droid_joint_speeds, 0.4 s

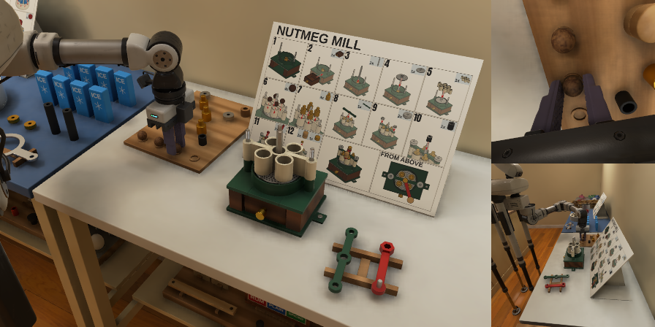R joints -45 95 89 115 85 88 30, 678 -96 28, 0 0 -100, 99 -17 0, 24. Torso joints 605. Base. Camera -114 -543 645, 75 27 -60, 33 -95 -1

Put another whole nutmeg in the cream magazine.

[0.00, 0.03, -0.05, 0.00, -0.05, 0.03, 0.00, 1.00, 0.000, 0.000, 0.000, 0.000]
